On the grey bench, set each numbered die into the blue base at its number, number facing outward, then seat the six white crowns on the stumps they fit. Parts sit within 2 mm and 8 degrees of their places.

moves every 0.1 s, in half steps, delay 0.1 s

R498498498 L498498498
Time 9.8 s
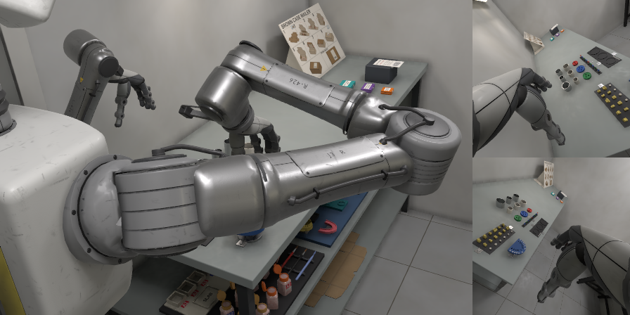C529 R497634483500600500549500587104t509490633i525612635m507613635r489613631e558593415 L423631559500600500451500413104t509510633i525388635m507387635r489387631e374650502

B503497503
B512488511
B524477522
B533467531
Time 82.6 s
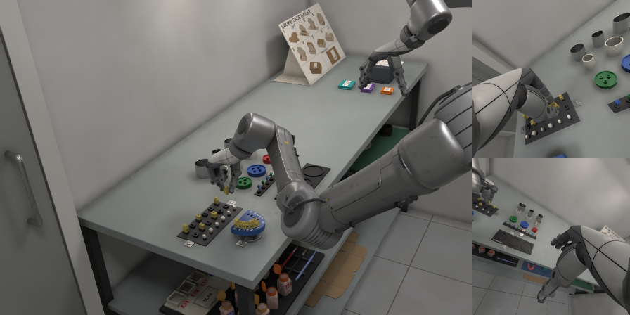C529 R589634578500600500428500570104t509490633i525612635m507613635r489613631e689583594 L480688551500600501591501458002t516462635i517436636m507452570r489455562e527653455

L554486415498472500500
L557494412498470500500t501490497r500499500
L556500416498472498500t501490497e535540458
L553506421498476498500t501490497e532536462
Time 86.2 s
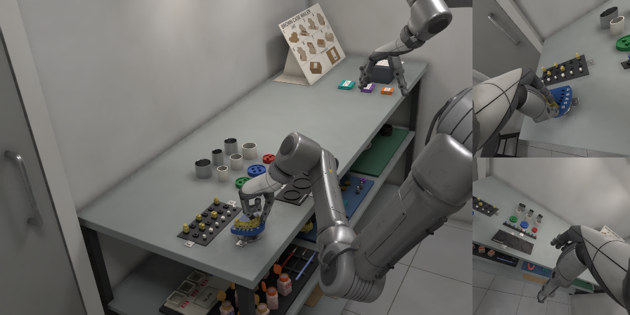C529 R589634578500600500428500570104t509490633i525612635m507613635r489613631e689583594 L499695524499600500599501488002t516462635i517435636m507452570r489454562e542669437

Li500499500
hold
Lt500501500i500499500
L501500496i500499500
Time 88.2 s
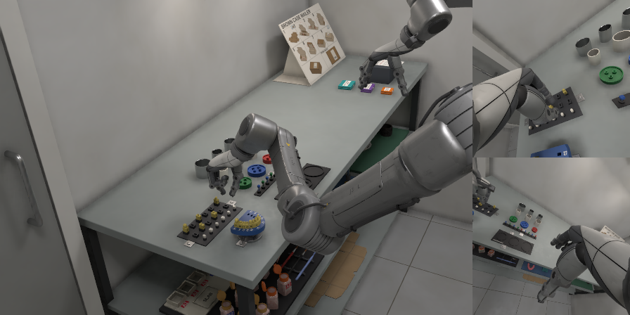C529 R589634578500600500428500570104t509490633i525612635m507613635r489613631e689583594 L475691553500600499590499456002t516463633i517436635m507453578r489456570e526650458

L458520553504518501500t500496499i501504499m500500499r500500499
L473530531502514500500t500501500i500499500m500500501r500500501
L487534512502508500500r500500501
L495528503i499496501
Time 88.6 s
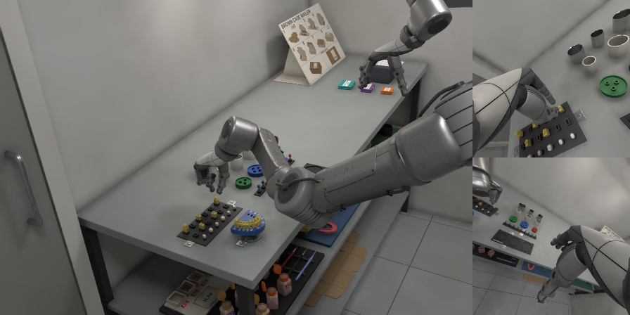C529 R589634578500600500428500570104t509490633i525612635m507613635r489613631e689583594 L469697562501600499585499447003t516464634i517435635m507453580r489456571e525643466

L500518498
hold
hold
hold
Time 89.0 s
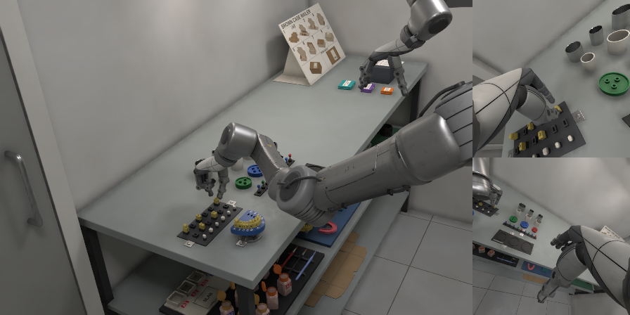C529 R589634578500600500428500570104t509490633i525612635m507613635r489613631e689583594 L469699562500600500585500447005t516465634i517434635m507453581r489456571e526644466

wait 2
L501506496
L501514496
L501518496
L501514496
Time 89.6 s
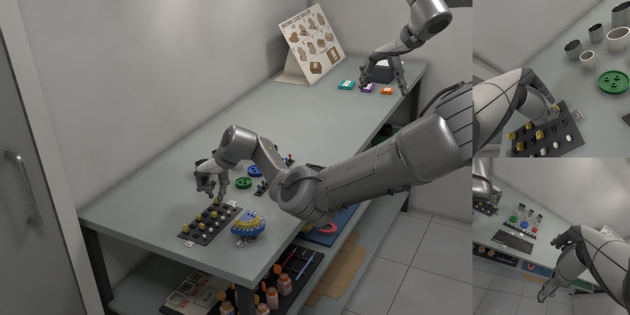C529 R589634578500600500428500570104t509490633i525612635m507613635r489613631e689583594 L469702562500600500585500447005t516465634i517434635m507453581r489456571e526644467

L501508496
hold
hold
Lt500499500i500502500
Lt501496500i501505500
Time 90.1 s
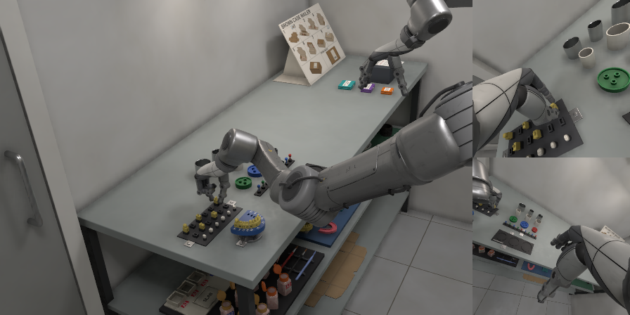C529 R589634578500600500428500570104t509490633i525612635m507613635r489613631e689583594 L469703562500600500585500447005t516465634i517434636m507453581r489456571e527644467

hold
Lt500501500i500502500
Lt500497499i500505498m500500499r500500499
Lt501493498i501507497m500500496r500500497
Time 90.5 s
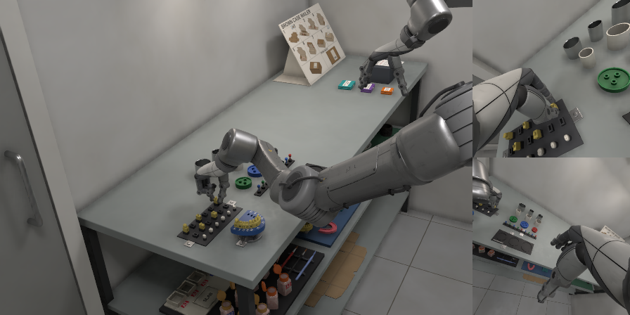C529 R589634578500600500428500570104t509490633i525612635m507613635r489613631e689583594 L469703562500600500585500447004t516465634i517436636m507453581r489456571e527644467

Lt501492498i501506498
Lt501492498m500500496r500500497
L501496496t501492498m500500497r500500497
L501486496t501493498i501507498m500500497r500500497
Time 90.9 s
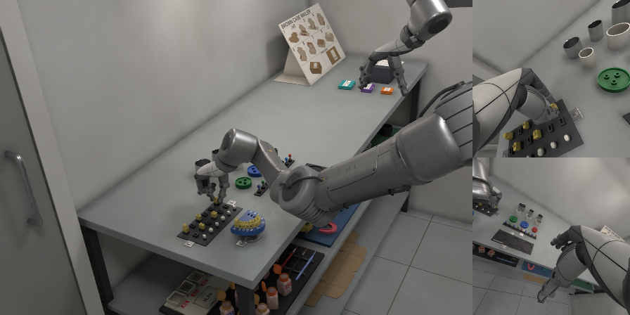C529 R589634578500600500428500570104t509490633i525612635m507613635r489613631e689583594 L469703562500600500585500447002t516463634i517437635m507453576r489456568e527644467

L501472496500498500500t500493498m500500497r500500497
L503454495500492500500
L508442489500484500500t500494498m500500497r500499498
L519440475500476500500
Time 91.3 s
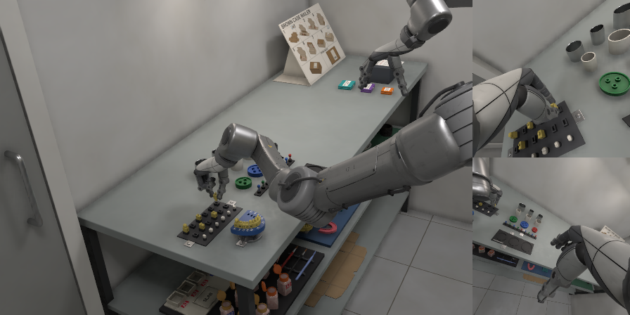C529 R589634578500600500428500570104t509490633i525612635m507613635r489613631e689583594 L469696561500600500587500450002t516463634i517437635m507453573r489456564e526644466

L530444461500468500500
L539460451500464500500t501493498m500499498r500499498e510524482
L542476445500464500500e504522478
L544492444498464500500e503518478
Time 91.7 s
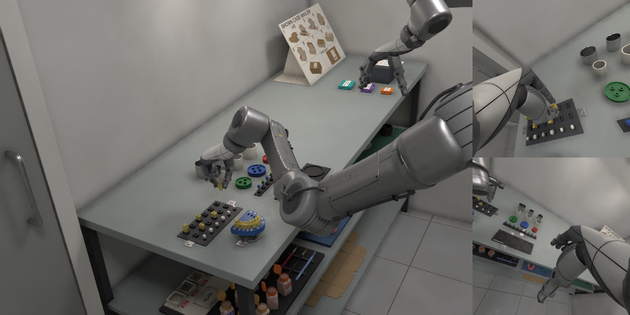C529 R590634578500600500428500570104t509490633i525612635m507613635r489613631e689583594 L476687554500600501596501471002t516463634i517437635m507452570r489455562e527650460

L544496444498462500500e511520484
L544500444498462500500
L544500444498464498500
L546498444498464498500
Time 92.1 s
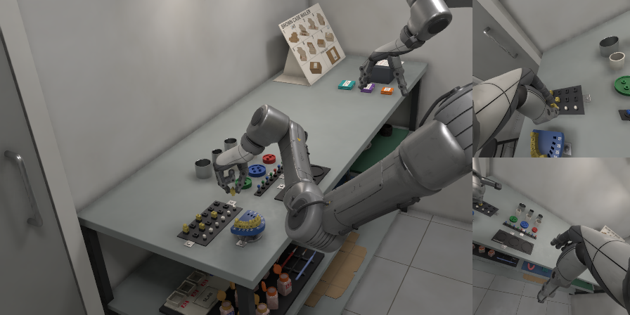C529 R589634578500600500428500570104t509490633i525612635m507613635r489613631e689583594 L485686543499600502600501498003t516463634i517437635m507452569r489454561e531656456

L547500442498464500500
L547504442496466499500
L544510446496468497500
L531520459498476498500
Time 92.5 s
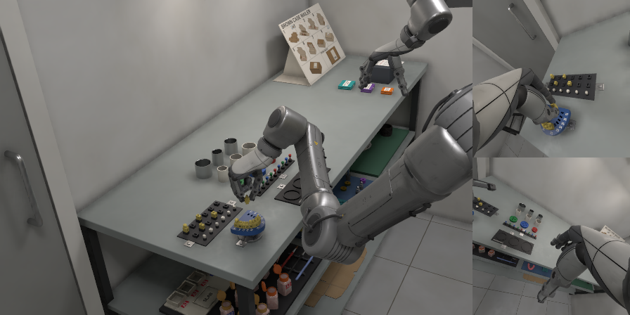C529 R589634578500600500428500570104t509490633i525612635m507613635r489613631e689583594 L494686531500600501597500522003t516463634i517437635m507452569r489454561e539662453

L519530475498484500500e515510495
L509530488498492500500
L501522494498496500500
L500512498
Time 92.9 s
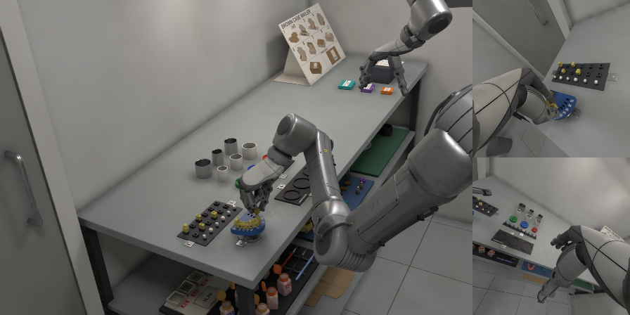C529 R589634578500600500428500570104t509490633i525612635m507613635r489613631e688583594 L498692527500600500595500532003t516463634i517437635m507452569r489454561e542664452

L500502498
hold
hold
hold
L501500494501500504500
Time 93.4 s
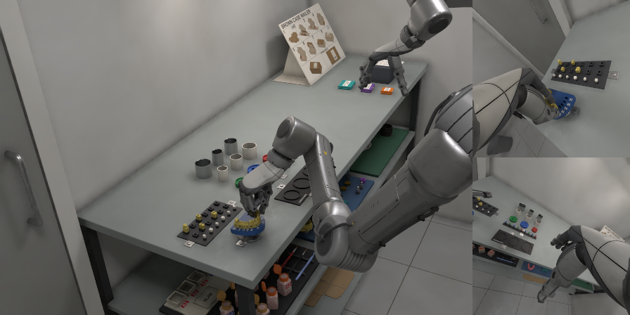C529 R589634578500600500428500570104t509490633i525612635m507613635r489613631e688583594 L498693527500600500595500533003t516463634i517437635m507452569r489454561e542664452

L501502494501500506500
L503502495
L503504496500500502500
L500506498
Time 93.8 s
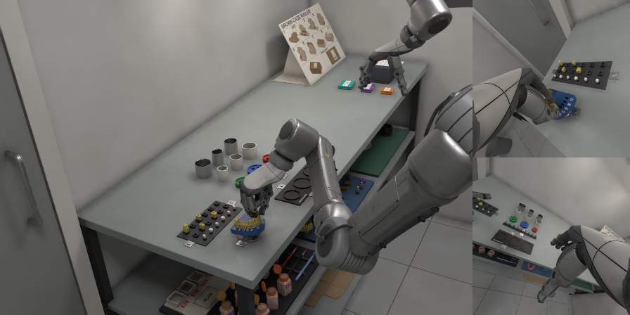C529 R589634578500600500428500570104t509490633i525612635m507613635r489613631e688583594 L498693527497600500595503533003t516463634i517437635m507452569r489454561e543665451

L500506498
L501508496
L501508496
hold
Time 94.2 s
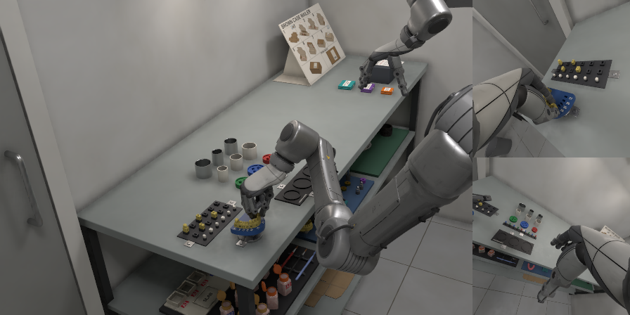C529 R589634578500600500428500570104t509490633i525612635m507613635r489613631e688583594 L498695527497600500594503533003t516463634i517437635m507452569r489454561e543665451

hold
hold
hold
hold
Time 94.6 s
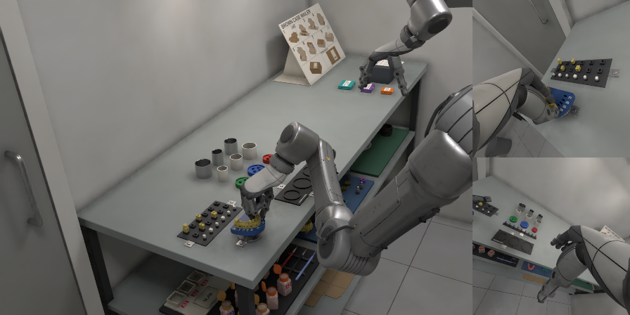C529 R589634578500600500428500570104t509490633i525612635m507613635r489613631e688583594 L498695527497600500594503533003t516463634i517437635m507452569r489454561e543665451

hold
Lt500496499i500503499
Lt500499500i500501500
Lt500501500i500499500
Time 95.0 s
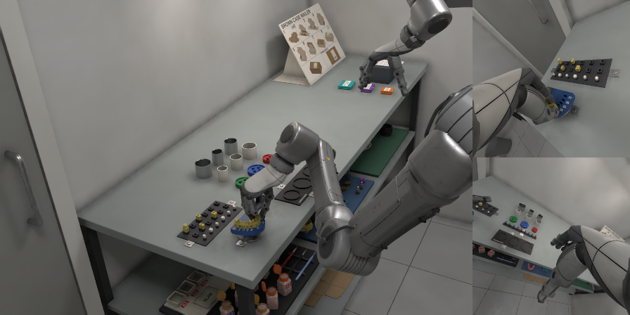C529 R589634578500600500428500570104t509490633i525612635m507613635r489613631e688583594 L498695527497600500594503533003t516464634i517437636m507452569r489454561e543665451

hold
Lt500501500i500499500
Lt500501500i500499500
Lt500503500i500497500
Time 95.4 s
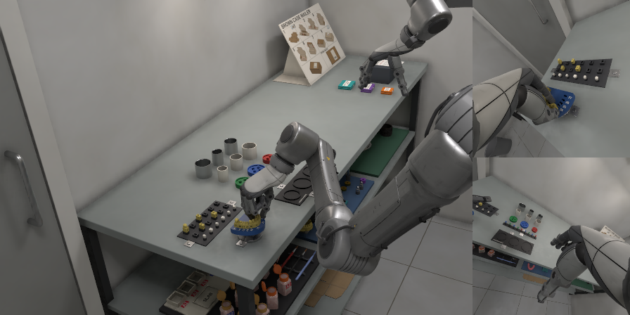C529 R589634578500600500428500570104t509490633i525612635m507613635r489613631e688583594 L498695527497600500594503533005t516465634i517436636m507452569r489454561e543665451

hold
Lt500501500i499497500m500501503r500501503
Lm500502505r500501506
L498492498m500503505r500502507
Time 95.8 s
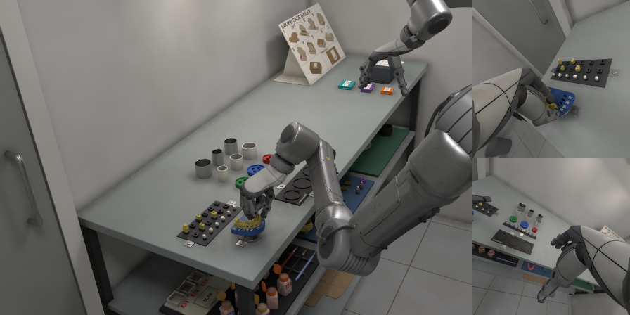C529 R589634578500600500428500570104t509490633i525612635m507613635r489613631e688583594 L498695527497600500594503533009t516467634i517432636m507453572r489456565e543665451

L498480498m499500507r500501506
L490470498500506500500m499498504
L473464501500518500500m500499504r500500502
L456470503500530498500i500502500m500499503
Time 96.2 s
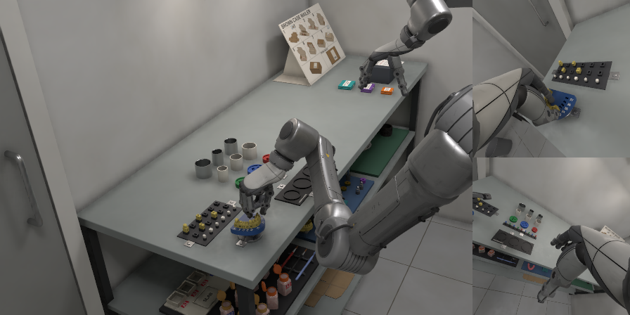C529 R589634578500600500428500570104t509490633i525612635m507613635r489613631e688583594 L497691527497600500595503530009t516467634i516431636m507453578r489457570e540664450

L444486505500536498500t500495499i501506498m500500501r500500499
L438498505500538498500t500499500i500502500m500500501r500500501
L440502506500538500500t500499500i500502500r500500501e449478471
L442504506502538500500t500496499i501505499m500500498r500500499
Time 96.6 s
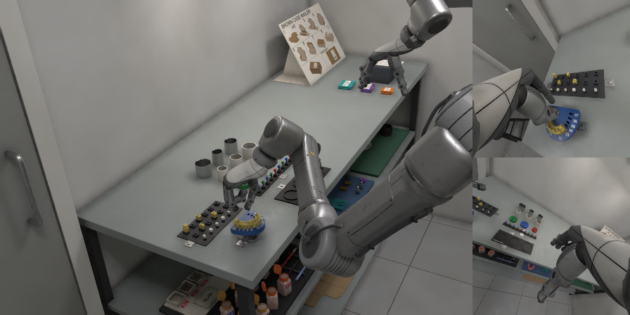C529 R589634578500600500428500570104t509490633i525612635m507613635r489613631e688583594 L485689528498600500600502504005t516465634i517435635m507453580r489457571e530660445

L442504506502538498500t500501500i500500499m500499500r499500500
L442504506502538498500t500501501i500497501m500500501r500500501
L440504506502540498500r500500501
L440510504502538498500
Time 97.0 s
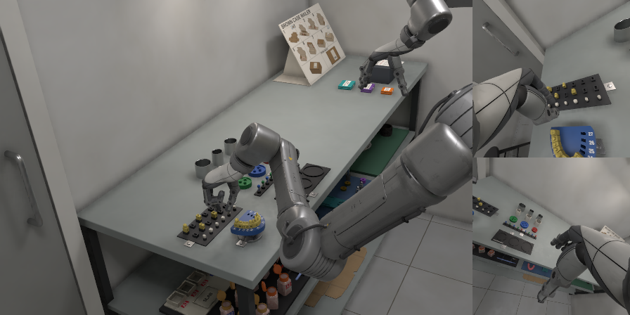C529 R589634578500600500428500570104t509490633i525612635m507613635r489613631e689583594 L473690530499600500597501477005t516465634i517435635m507453580r489457572e522655439

L440514506502538500500
L448520504500534500500
L467528501500528500500
L484532499502518500500
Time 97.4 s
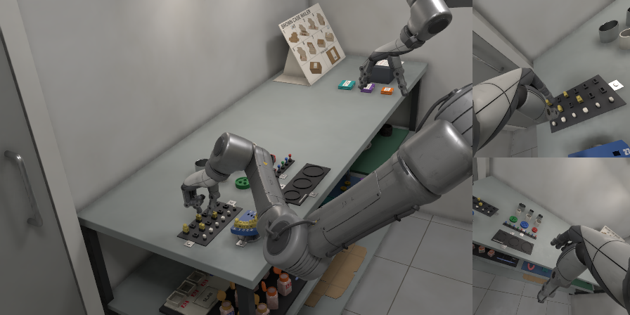C529 R589634578500600500428500570104t509490633i525612635m507613635r489613631e689583594 L461694532500600499588500453006t516465635i517434636m507453581r489457572e516651437

L494528499502508500500
L498520498
hold
hold
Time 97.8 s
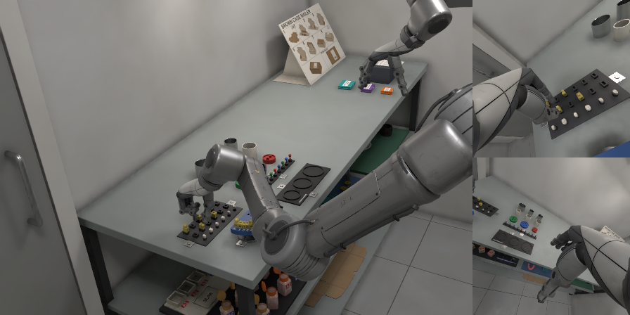C529 R589634578500600500428500570104t509490633i525612635m507613635r489613631e689583594 L460699532500600500585500448006t516465635i517434636m507453581r489457572e516651436

hold
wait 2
L502506498
L502514498
L503518496500502498500
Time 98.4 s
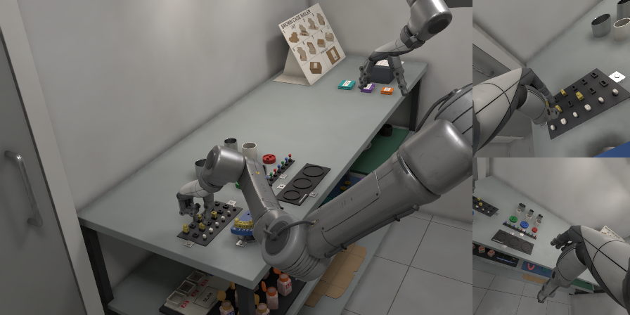C529 R589634578500600500428500570104t509490633i525612635m507613635r489613631e689583594 L460700532500600500585500448006t516465635i517434636m507453581r489457572e517652436

L503516496
hold
L500502498
hold
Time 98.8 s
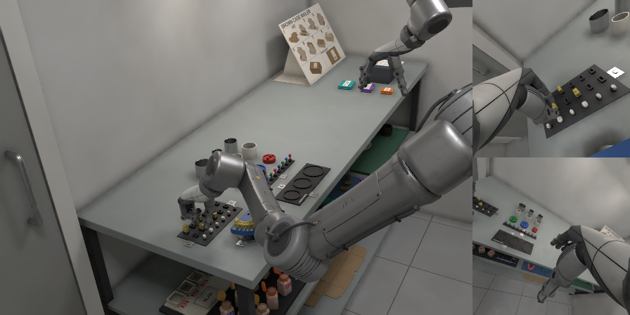C529 R589634578500600500428500570104t509490633i525612635m507613635r489613631e689583594 L460703532500600500585500447006t516465635i517434636m507453581r489457572e517652436

Lt501495500i500505500
Lt501494500i500506500
Lt501494500i500507500
Lt501495498i501506498m500500499r500500499
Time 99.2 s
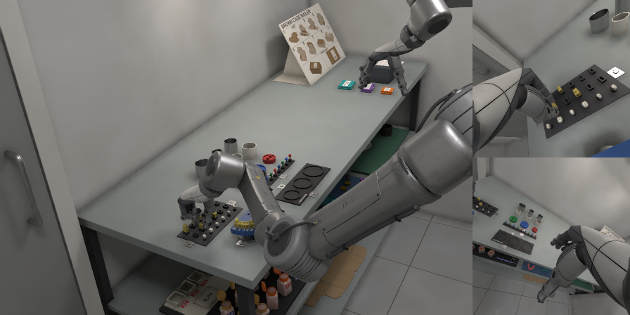C529 R589634578500600500428500570104t509490633i525612635m507613635r489613631e689583594 L460703532500600500585500447002t516463635i517436637m507453581r489457572e517652437

Lt501492497i502509496m500500497r500500497
Lt501492497m500500496r500500497
Lt501492497r500500497
Lt501492498i501507498m500500497r500500497
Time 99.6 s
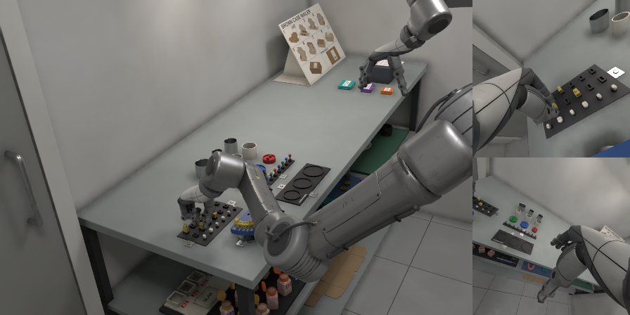C529 R589634578500600500428500570104t509490633i525612635m507613635r489613631e689583594 L460703532500600500585500447002t516463634i518437636m507453577r489457568e517652436

L500492498t501492498m500500497r500500497
L500480498e490490500
L503464496502494500500t501492498m500500497r500499497
L505450497500486500500
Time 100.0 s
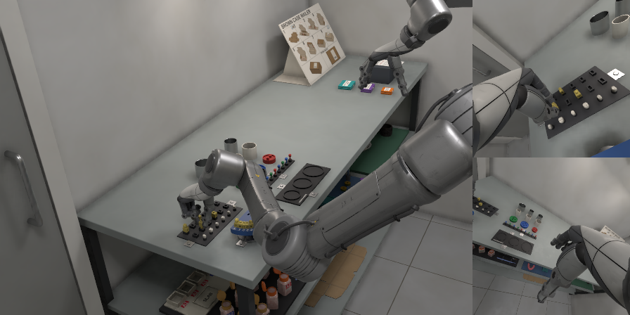C529 R589634578500600500428500570104t509490633i525612635m507613635r489613631e689583594 L460700532500600501586500448001t516462634i517436636m507453574r489456565e516652436

L513444497500476500500t501493498i501508497m500500497r500499498
L523446497500468500500
L536456495500464500500t501493498m500499498r500499499
L542468494498464500500
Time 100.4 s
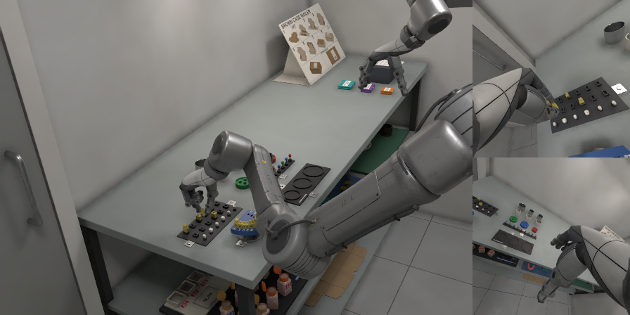C529 R589634578500600500428500570104t509490633i525612635m507613635r489613631e689583594 L464689531500600501594500467002t516463634i517437635m507452571r489455563e518652439

L546478493498464500500
L548486494498462500500
L550494494498462500500
L550498494498462500500e532510535
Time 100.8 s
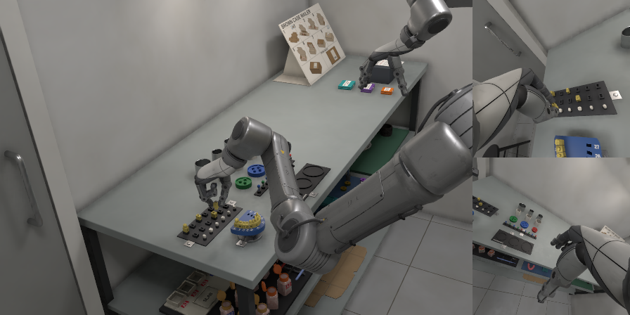C529 R589634578500600500428500570104t509490633i525612635m507613635r489613631e689583594 L474686531500600501600500493002t516463634i517437635m507452570r489455562e525656445

L550498494498462500500
L550498494500462500500
L552498494500462500500
L553500493498462500500
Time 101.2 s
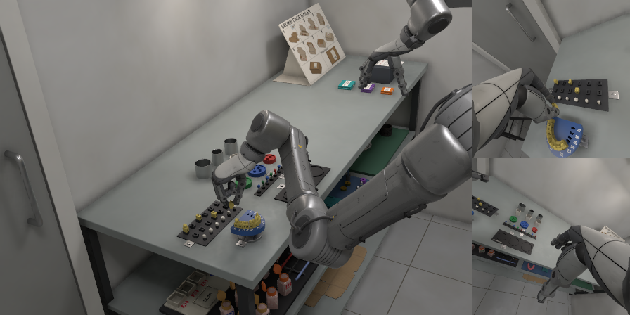C529 R589634578500600500428500570104t509490633i525612635m507613635r489613631e689583594 L484686530500600502598500521002t516463634i517437635m507452570r489455562e532658452

L553502493498464500500
L555506493498464500500e559510543
L546514493498470500500e571512543
L532524494498476500500e555508532
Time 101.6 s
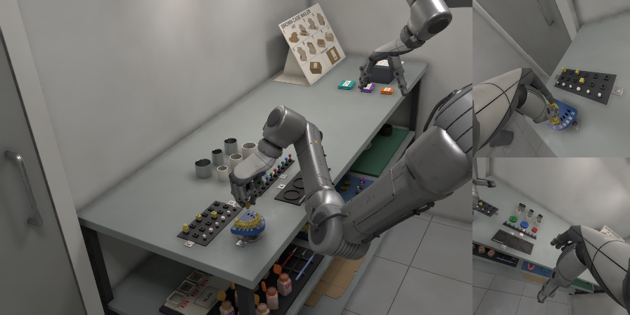C529 R589634578500600500428500570104t509490633i525612635m507613635r489613631e688583594 L495687529500600501590500544002t516463634i517437635m507452570r489455562e544661459

L517530495498486500500
L507526497500494500500
L500516498
hold
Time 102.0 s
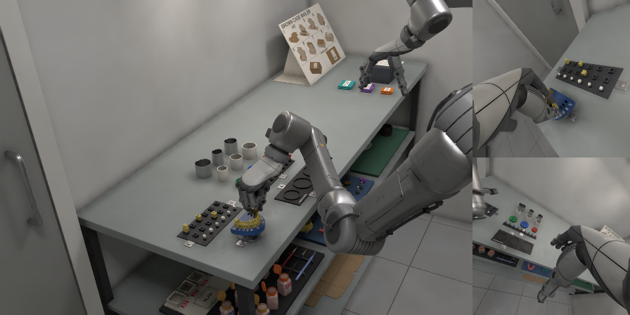C529 R589634578500600500428500570104t509490633i525612635m507613635r489613631e688583594 L497692529500600500586500550002t516463634i517437635m507452570r489455562e548662460

hold
L502498498
hold
hold
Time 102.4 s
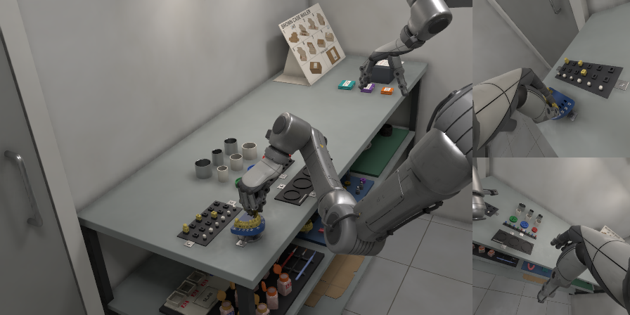C529 R590634578500600500428500570104t509490633i525612635m507613635r489613631e688583594 L497693529500600500587500550002t516463634i517437635m507452570r489455562e548662460

hold
L501500494500498500500
L504500493500498502500
L504502493
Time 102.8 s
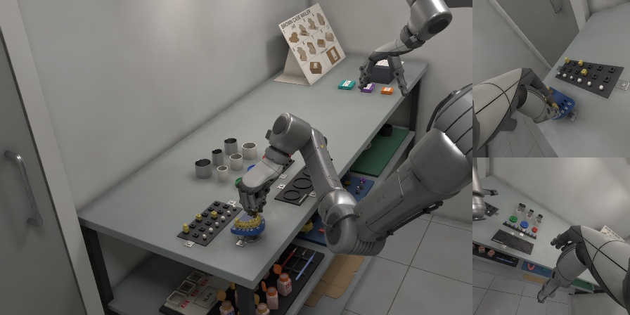C529 R589634578500600500428500570104t509490633i525612635m507613635r489613631e688583594 L497693528499600500586500551002t516463634i517437635m507452570r489454562e548663460

L501502496
L501504496t501492497i501507498
L500506498
L500508498
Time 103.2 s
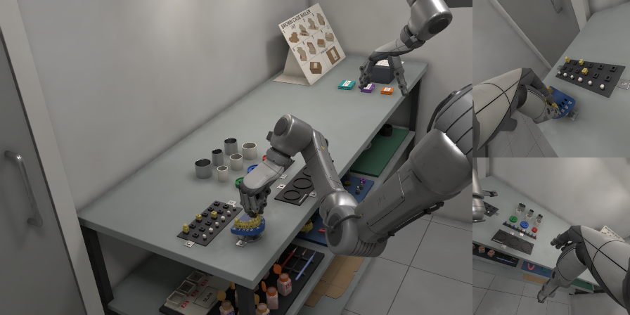C529 R589634578500600500428500570104t509490633i525612635m507613635r489613631e688583594 L497694528499600500586501551002t516462634i517437636m507452570r489454562e549663460

L500508498
hold
L501502496
hold
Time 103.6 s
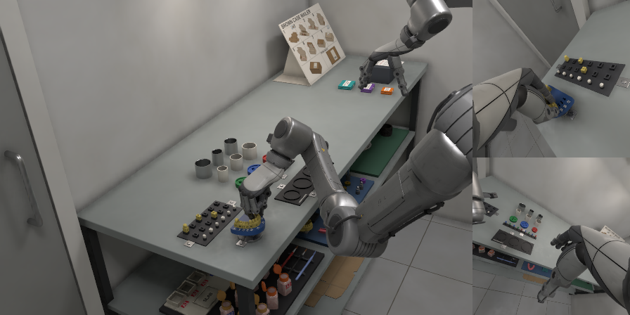C529 R589634578500600500428500570104t509490633i525612635m507613635r489613631e688583594 L498695528499600500586501551002t517462634i517436636m507452570r489455562e549663460

hold
hold
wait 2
Lt500493499
Lt500497499i500504499
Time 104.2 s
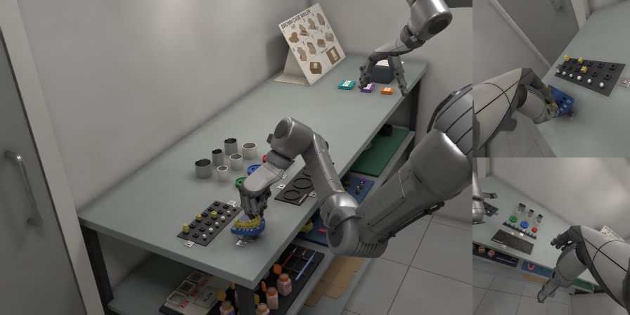C529 R589634578500600500428500570104t509490633i525612635m507613635r489613631e688583594 L498696528499600500586501551002t517462634i517436636m507452570r489455562e549663460

Lt500500499i500499500
Lt500500499
Lt500501500i500499500
Li500499500
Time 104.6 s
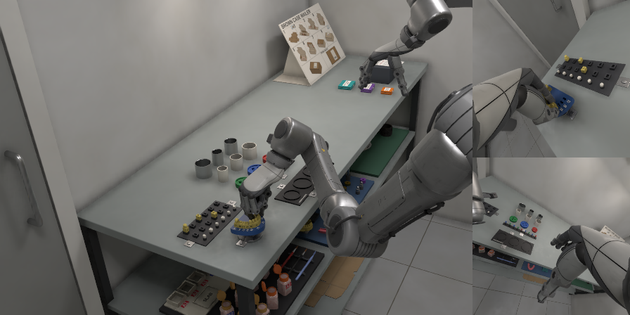C529 R589634578500600500428500570104t509490633i525612635m507613635r489613631e688583594 L498696528499600500586501551004t516463633i517435636m507452570r489455562e549663460

Lt500502500i500498500
Lt500502500i500496500
hold
Li499497500
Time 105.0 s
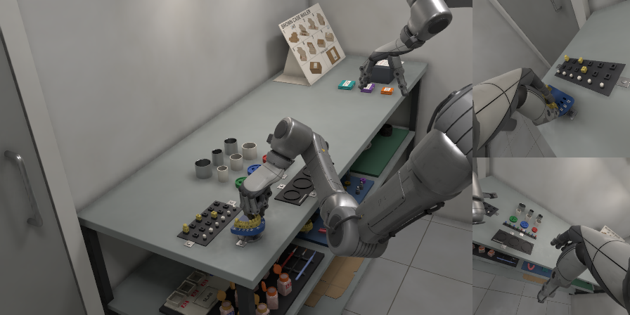C529 R589634578500600500428500570104t509490633i525612635m507613635r489613631e688583594 L498696528499600500586501551007t516466634i517433636m507452570r489455562e549663460

hold
L500490498
L500480498i500501500
L492470500502506500500i500501500m500500502r500501503
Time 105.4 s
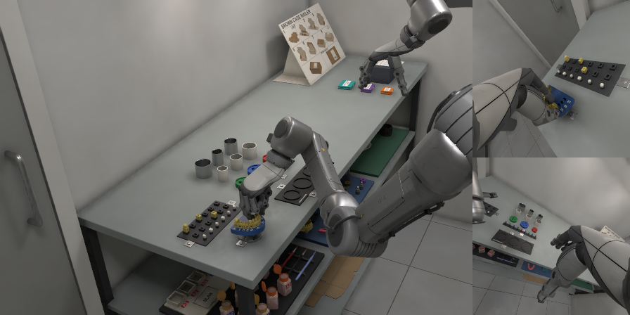C529 R589634578500600500428500570104t509490633i525612635m507613635r489613631e688583594 L498694528499600500586501551009t516466634i517431636m507452570r489455562e549663460

L479464504500518500500t500501501m500501509r500502509
L463470509500528500500i500502499m499501510
L452482515500534500500t500495499i500506498m499500505r500500504
L450494516500534500500t500498500i500502500m500500502r500500501
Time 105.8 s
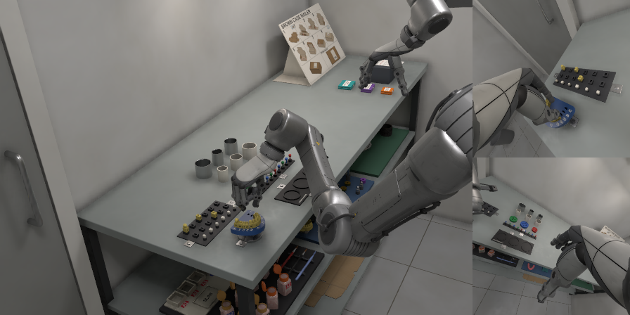C529 R589634578500600500428500570104t509490633i525612635m507613635r489613631e688583594 L491688531499600500594501535006t516466634i517434635m506453579r489456571e543661458

L450500514502536500500t500496499i500501500
L450502514502536500500t500494498i500504499m500500497r500500497
L452502513502536500500t500501500i500499500m500500501r500500501e455484478
L454502513502536500500
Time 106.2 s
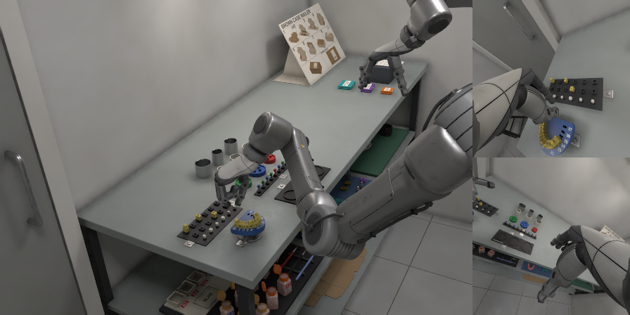C529 R589634578500600500428500570104t509490633i525612635m507613635r489613631e689583594 L480689534499600500600501510000t517461633i517437634m507453578r489456569e535658455

L452504513502538500500r500500502
L452504515502536498500
L452504515502536498500
L452504515502536500500
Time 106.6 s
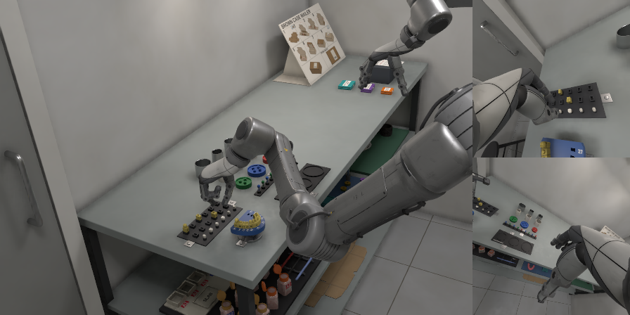C529 R589634578500600500428500570104t509490633i525612635m507613635r489613631e689583594 L471690538500600500599500483005t516465634i517434635m507453580r489456571e527655451

L450504512502536500500t500501500
L450508514502536500500
L452514515502536500500
L461522510502532500500
